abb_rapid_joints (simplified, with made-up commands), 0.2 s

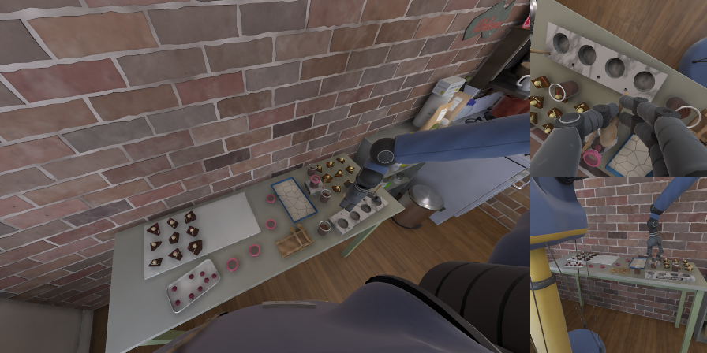R joints 112 72 -145 128 -56 -27 9, 525 -496 139, 19 -12 -98, -61 76 -21, 0, tips 0 -12 177, 15 10 178, -15 11 179. Torso joints 920. Base. Camera 132 -25 883, 64 -12 -76, -19 -98 -1
MoveAbsJ [111.9,71.5,-145.3,127.8,-55.6,-27.5,8.6], v10, fine, tool0;
g_MoveTo 0.0;
Set_thumb [0.0,-11.7,176.5];
Set_index [15.2,10.0,177.9];
Set_middle [-15.2,10.7,178.6];
Set_torso [920.2];
Set_base [0.0,0.0,0.0];

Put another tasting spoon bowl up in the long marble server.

MoveAbsJ [114.6,79.8,-147.0,127.0,-50.1,-29.8,-2.3], v200, fine, tool0;
Set_thumb [0.0,-10.6,176.0];
Set_index [15.2,10.3,177.5];
Set_middle [-15.2,8.1,178.3];
Set_torso [919.2];
